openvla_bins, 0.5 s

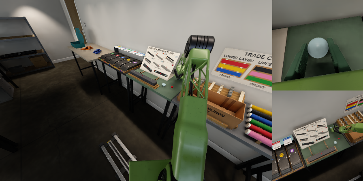R 569 -159 1200, 47 14 87, 79 39 -48, 44. Base. Camera 1558, 0 -77 -63

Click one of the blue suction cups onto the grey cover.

92 101 92 128 122 124 85 128 128 128
